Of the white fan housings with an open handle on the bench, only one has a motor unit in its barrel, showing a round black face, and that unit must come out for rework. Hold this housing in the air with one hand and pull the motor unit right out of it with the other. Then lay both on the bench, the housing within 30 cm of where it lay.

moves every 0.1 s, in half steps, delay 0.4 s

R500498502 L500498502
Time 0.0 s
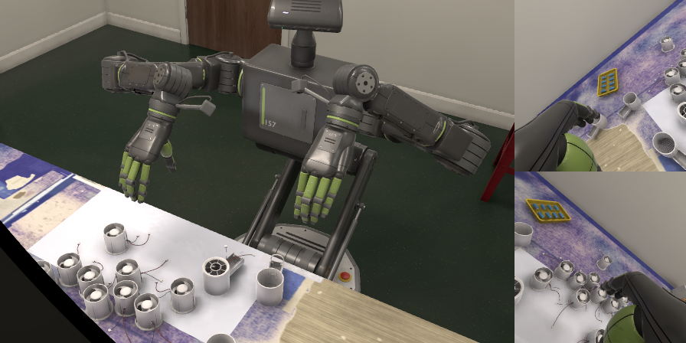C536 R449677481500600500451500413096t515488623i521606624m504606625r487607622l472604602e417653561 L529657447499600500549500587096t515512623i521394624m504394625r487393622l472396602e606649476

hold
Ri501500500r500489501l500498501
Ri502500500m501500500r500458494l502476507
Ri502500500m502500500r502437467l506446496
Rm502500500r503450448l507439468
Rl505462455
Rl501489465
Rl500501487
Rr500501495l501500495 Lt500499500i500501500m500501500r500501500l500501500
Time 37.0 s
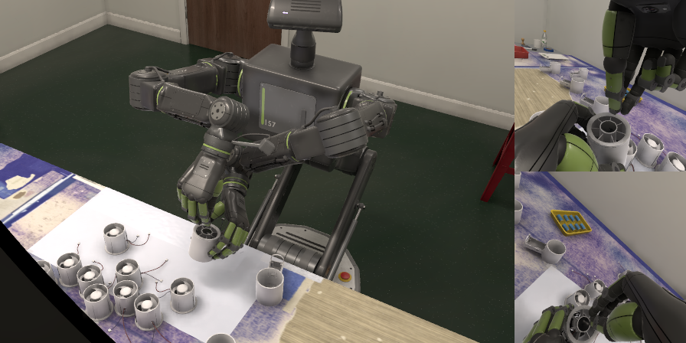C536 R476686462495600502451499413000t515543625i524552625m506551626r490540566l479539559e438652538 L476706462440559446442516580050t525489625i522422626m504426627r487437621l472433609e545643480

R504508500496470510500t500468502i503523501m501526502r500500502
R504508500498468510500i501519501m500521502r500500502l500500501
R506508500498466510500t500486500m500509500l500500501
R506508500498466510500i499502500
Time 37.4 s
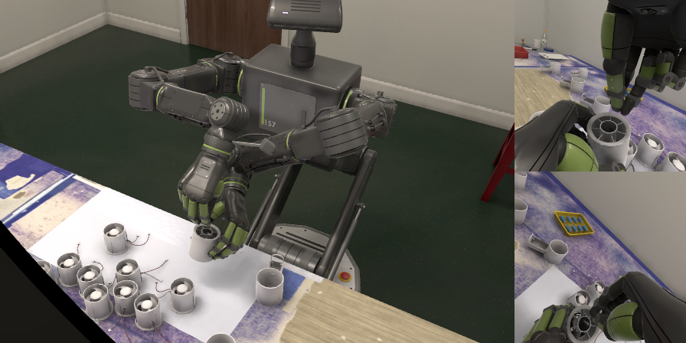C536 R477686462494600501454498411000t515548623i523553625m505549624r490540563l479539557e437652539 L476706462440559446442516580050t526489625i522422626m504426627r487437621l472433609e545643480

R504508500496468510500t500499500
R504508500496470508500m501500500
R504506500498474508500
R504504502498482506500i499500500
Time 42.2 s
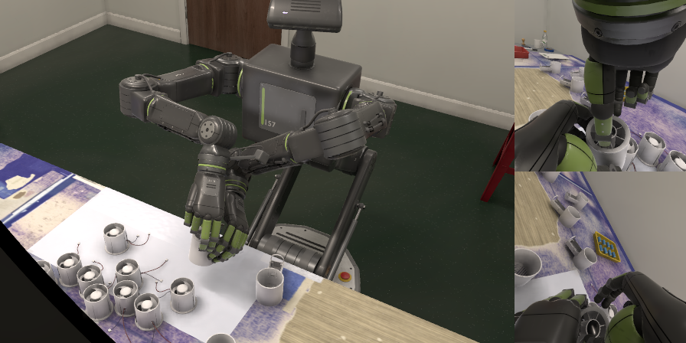C536 R477697460480598491501492400046t515516624i523577626m506577625r490540566l479539559e431659542 L476707462441559446442516580050t519489625i522422626m503424627r486435622l472433609e544644480

R504514500504466508500t500511500
R504514500504464508500t500511500
R504514500504468506500t500511500
R502514498504474504500
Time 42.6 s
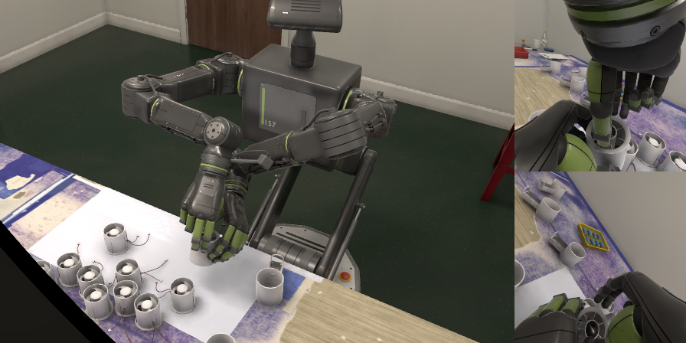C536 R476697459482598491486489402048t514514624i523577626m506577625r490540566l479539559e432658541 L476707462441560446442516580050t518489625i522422626m503424627r486434622l472433609e545644480

R496514498500496502500
R490512498494516498500t499511499
R490512498494514498500
hold
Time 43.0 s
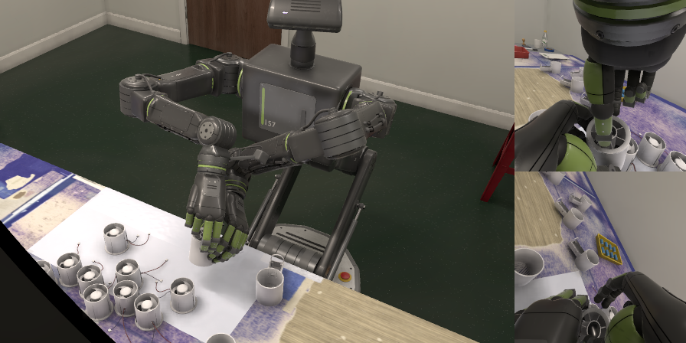C536 R477697459479597491510493401046t515516624i523577626m506577625r490540566l479539559e431658542 L476707461441560445442516580050t518488625i522422626m503424627r486434622l472433609e545644480

hold
Rt499512499
hold
hold
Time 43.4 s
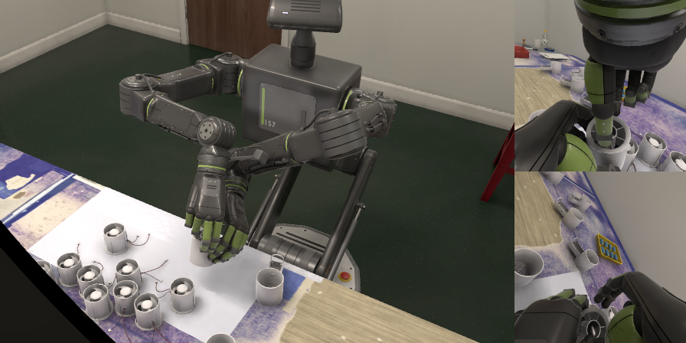C536 R477697459480598491507493401046t515516625i523577626m506577625r490540566l479539559e431658542 L476707461441560445442516580050t518488625i522422626m503424627r486434622l472433609e545644480

R498496504
R500478508
R504466508
R506462508498500498500
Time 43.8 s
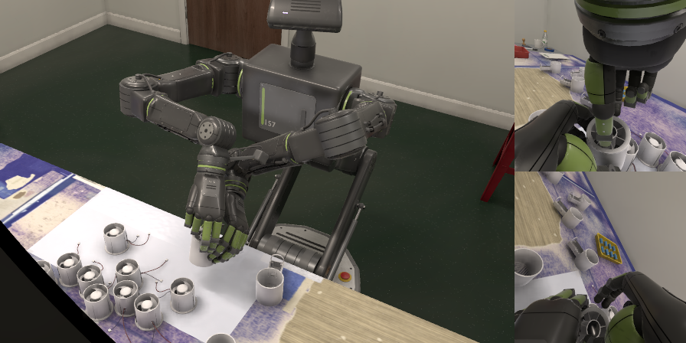C536 R477697459480598492507493400045t515516625i523577626m506577625r490540566l479539559e431658542 L476707461441560446442516580050t518488625i522422626m503424627r486434622l472433609e545644480

R504476508504500490500t500502500
R498494508512500480500t501493501
R496506506516500476500t501491501
R496508506514500476500
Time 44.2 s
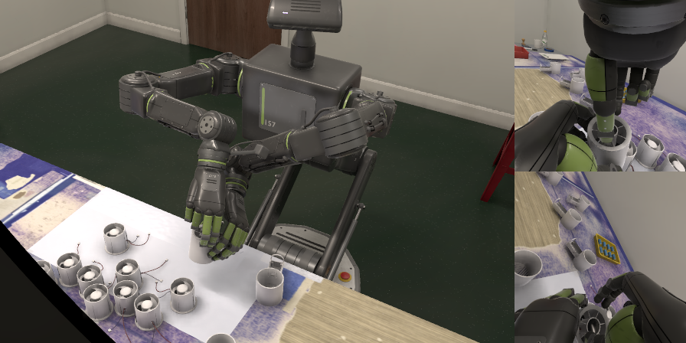C536 R477693461479597491506492400039t514523624i523577626m506577625r490540566l479539559e431656543 L476706462440559446442515580050t521489625i522422626m503425627r486435621l472433609e545643480

R498506504508500484500t500496500 Lt499443477r502506498
hold
hold
hold
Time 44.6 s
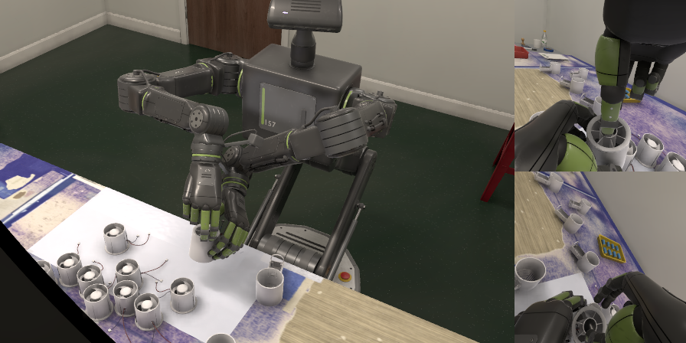C536 R478691462489599497506498400039t515523624i523577626m506577625r490540566l479539559e430657543 L476706462440559446442516580050t521489625i522422626m503425627r486435622l472433609e545643480

hold
hold
hold
Rt500498500i500501500m500501500
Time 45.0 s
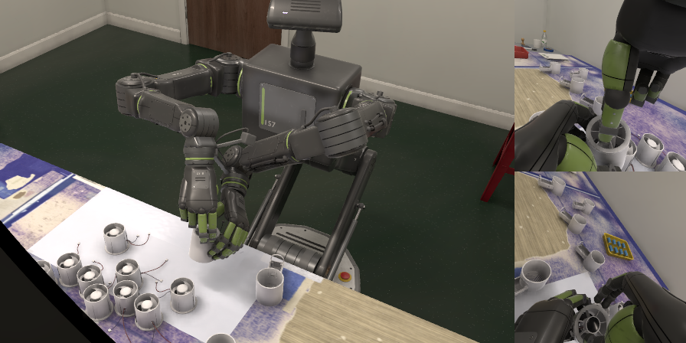C536 R478692463499600502506502400044t515518625i523577626m506577625r490540566l479539559e429659544 L476706462440559446442516580050t519489625i523422626m503424627r487434622l472433609e545643480

Rt500495500i500505500m500505500
hold
hold
hold
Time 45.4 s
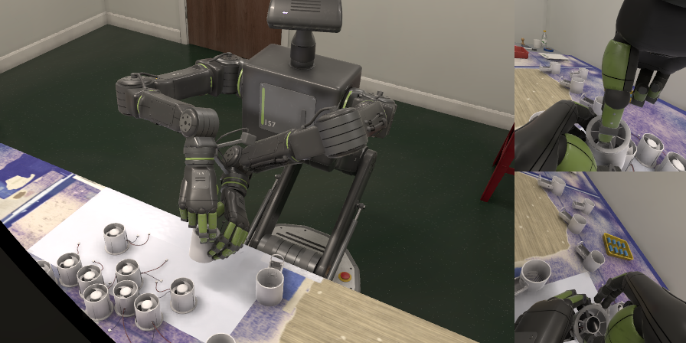C536 R478692463498600502506502400044t515518625i523577626m506577625r490540566l479539559e429659544 L476706462440559446442516580050t519489625i523422626m504424627r487434622l472433609e545643480

R502500506494498500500
R502502510484498500500
R500506508486500500500
R498510502
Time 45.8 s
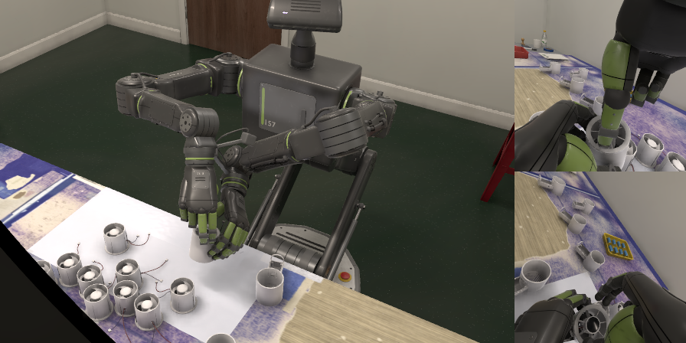C536 R478692463498600502506502400053t515513625i523581626m507581625r490540566l479539559e429659544 L476706462440559446442516580050t519489625i523422626m504424627r487434622l472433609e545643480

R500514498498500500500
R500516498
R498512500
hold
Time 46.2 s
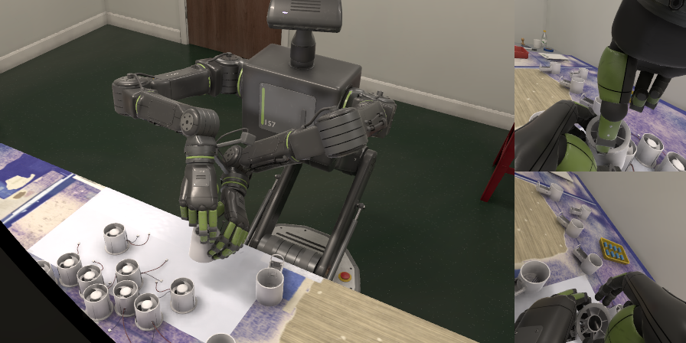C536 R478693463498600495506495400054t515513625i523582626m506581625r490540566l479539559e426660546 L476706462440559446442516580050t519489625i523422626m504424627r487434622l472433609e545643480

hold
hold
Lt506443477
Rt498502500
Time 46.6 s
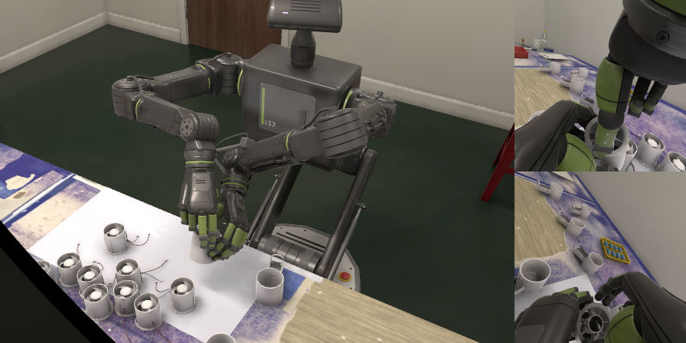C536 R477696463499600494506494400055t516511625i523582626m506581625r490540566l479539559e425662547 L476706462440559446442516580051t516489625i523422626m504424627r487433622l472433609e545643480

hold
hold
Rt497503500
hold
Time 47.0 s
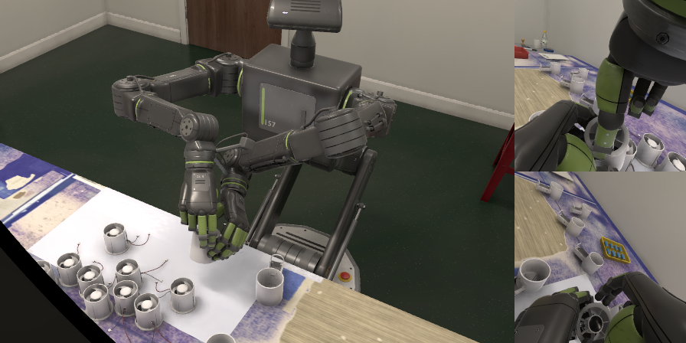C536 R477696463499600494506494400055t516511625i523582626m506581625r490540566l479539559e425662547 L476706462440559445442516580051t515489625i523423626m504424627r487433622l472433609e545643480

Lt507443477
hold
Rt498503499
R500504498494498500500t498503499
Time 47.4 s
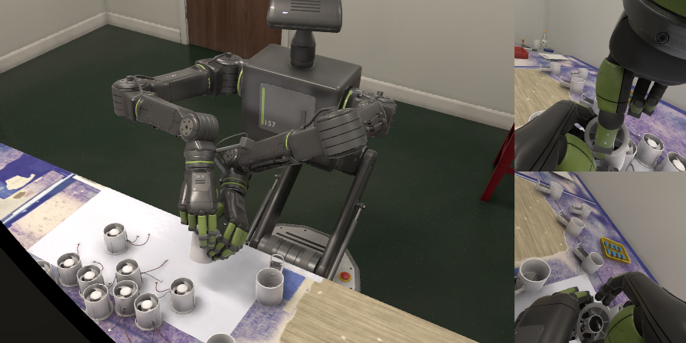C536 R477696463499600494506494400055t516511625i523582626m506581625r490540566l479539559e425662547 L476706462440559445442516580051t516489625i523423626m504424627r487433622l472433609e545643481

R500506498492498500500
Rt498504500
hold
R498504500498500502500
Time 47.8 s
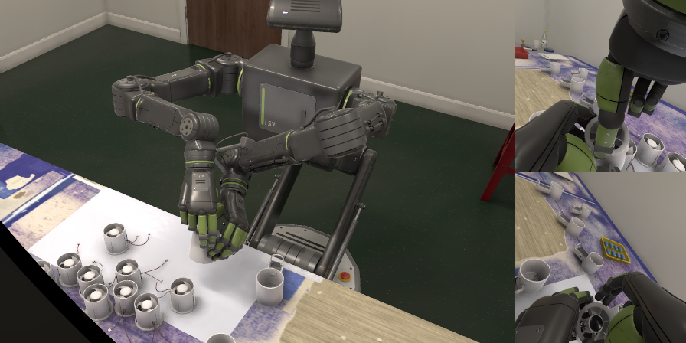C536 R477696463499600494506494400055t515512624i523582626m506581625r490540566l479539559e425662546 L476706462440559445442516580051t518489625i523422626m504424627r487434622l472433609e545643481

Rt498506501
hold
R498506500498500500500t499507501i500495500m500495500
Rt500505500
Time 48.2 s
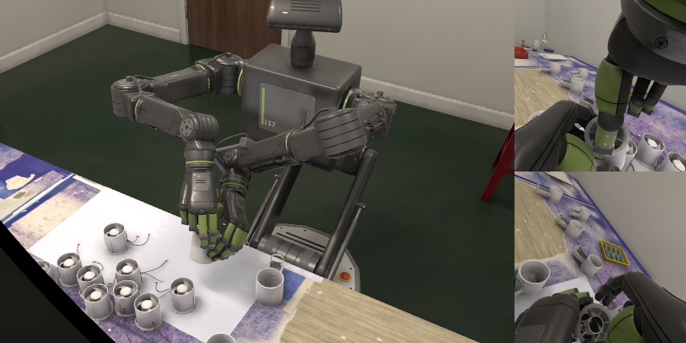C536 R478696463499600491507491401056t515511624i523582626m506581625r490540566l479539559e425663547 L476706462440559445442516580050t518489625i523422626m504424627r487434622l472433609e545643480

Ri500495500m500495500 Lt506443476r500507498
Ri500494500m500495500
Ri500494500m500495500
Rt499500500i500494500m500499500
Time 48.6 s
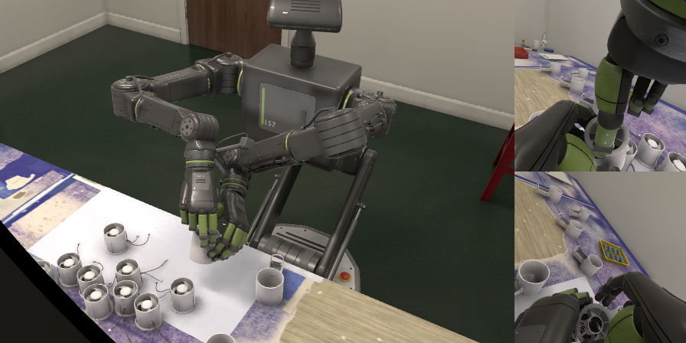C536 R477696463499600491507491401053t515511625i523579626m506579625r490540566l479539559e425662547 L476706462441559445442516580050t518489625i523422626m504424627r487434622l472433609e545643480

Rt499506500i500497499m500497499
Rt500527496i499488497m499488496r500500498l500500498
Rt503546487i498480493m499480492r500500497
Rt504552482i497476492m499478491r500500497l501500497
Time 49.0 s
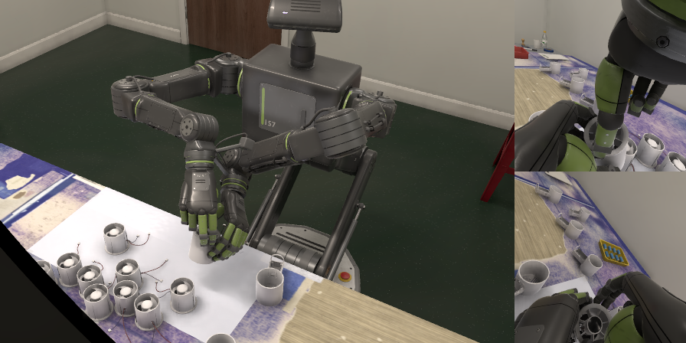C536 R477696463499600491507491401049t516511625i523573626m506575626r490540566l479539559e425663547 L476706462440559445442516580050t518489625i522422626m503424627r486434622l472433609e545643480

Rr500500497
Rt504553480i497475492m499476491r500500497l501501498
Rr500500497l501501498 Lt507443476
Rr500500497l500500498
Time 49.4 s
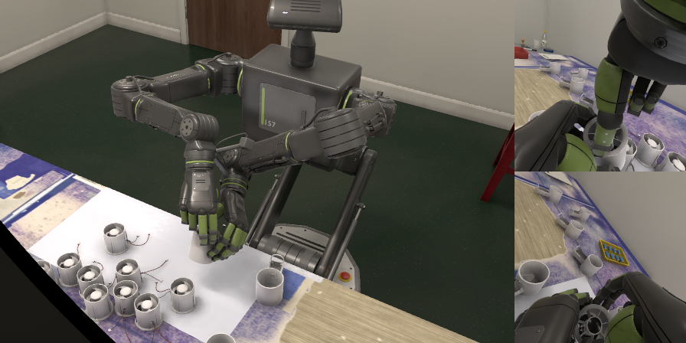C536 R477696462499600491507491401044t517512625i524570625m506571624r490540564l478539558e425663547 L476706462440559445442516580050t518489625i523422626m503424627r486435622l472433609e545643481

Rt504553479r500500497l500500498
hold
Rr500501498l500501498
hold
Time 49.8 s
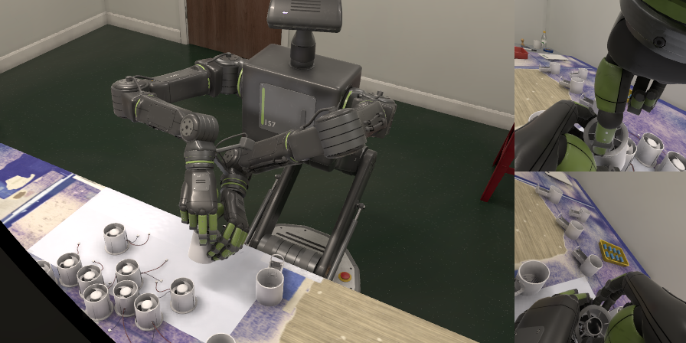C536 R478696462499600491507491401042t516513625i523569625m505571625r490540561l479540555e425663547 L476706462440559445443516580050t518489625i523422626m504424627r486435622l472433609e545643481

hold
Rr499501499l500501499
R500498502
R502484504
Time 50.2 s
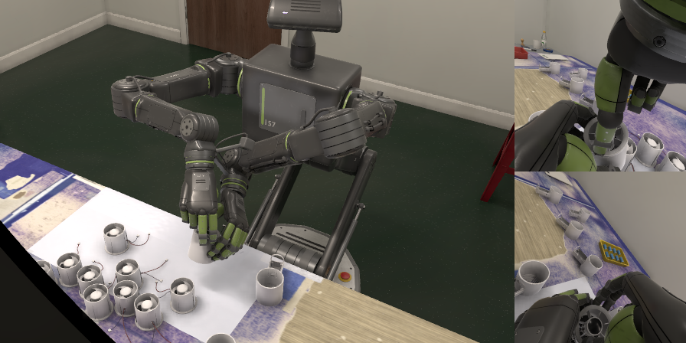C536 R478696462499600491507491401042t516513625i524569625m505571625r490540558l479540553e425663547 L476706462440559445443516580050t518489625i523422626m504424627r486435621l472433609e545643481

R506472506r500501499
R510464508
R510464508
R510466506t508551480i497474491m501474488r500501499 Lt502443477i497535489r501501500
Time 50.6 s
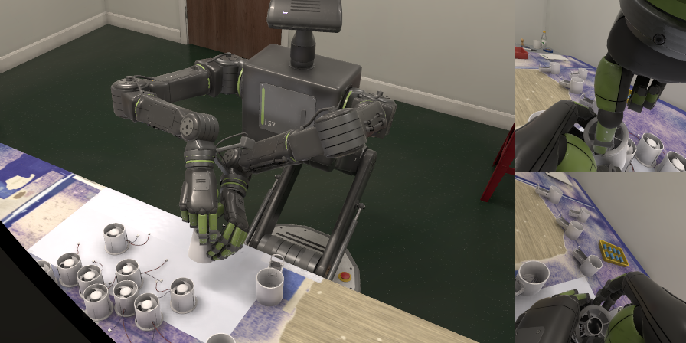C536 R478695463499600491507491401042t515513625i524569625m505571625r490542557l478542551e425662547 L476706462440558445443516580050t519489625i523422626m504424627r486436621l472433609e545643481

R508466506 Lt500443477r500499501
R508466506 Lt497443477i498534489r501500500
R510464506
R512462506
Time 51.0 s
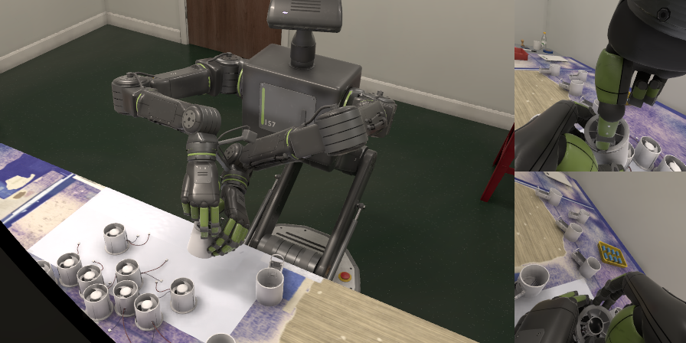C536 R479691464498600491507491401042t512514624i524570626m505573626r490542556l478542551e425660547 L476704463439557445442517580050t524489625i523422626m504425627r487439620l472433609e545642481

Lr500502499
Rt508551480m498478490 Lr500504499
R502486500
hold
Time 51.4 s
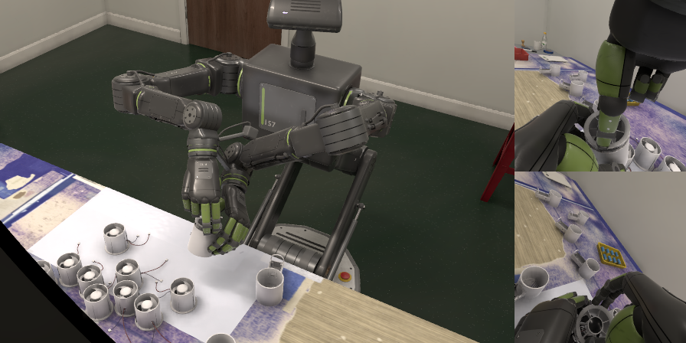C536 R479689464498600491507491401041t512515624i525570626m507571626r490543556l478542551e426659547 L476704462440557444442517580049t525489625i523422626m504426626r488438621l472433609e545642481

Lt498443477r501501500
hold
hold
hold
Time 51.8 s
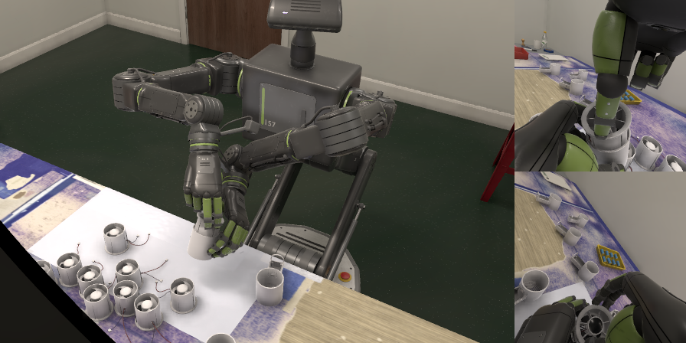C536 R480686464499600491507491401040t512514624i525569626m506569625r490543556l478542551e426657547 L476704462440558445442516580050t525489625i523422626m504426626r487439621l472433609e545642481

hold
hold
hold
R500496498508502496500
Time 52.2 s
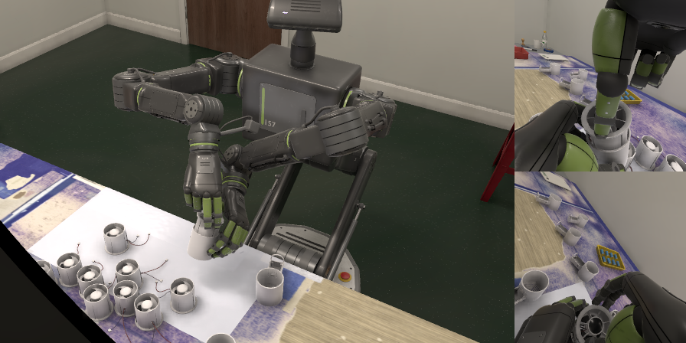C536 R480686464499600491507491401040t512514625i525569626m506569625r490543556l478542551e426657547 L476705462440558445442516580050t525488625i523422626m504426626r487438621l472433609e545642481

R498496494514502494500
R500492496514502494500
R502484498510502496500
R506478502
